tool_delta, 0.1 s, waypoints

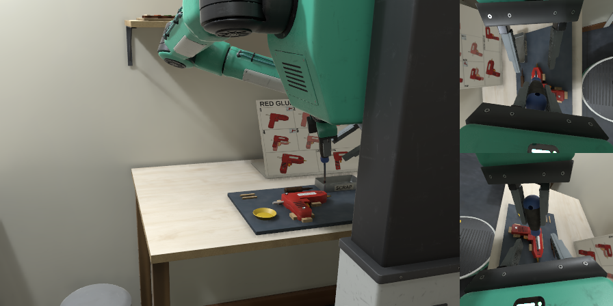R 324 352 1235, -79 61 7, -31 -50 81, 60. L 274 345 1215, 20 86 48, 4 48 -88, 31. Base. Camera 562, 0 29 96, 100 -1 0

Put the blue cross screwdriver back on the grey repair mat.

R500499500499500500500 L507496505509497478469 B500500500
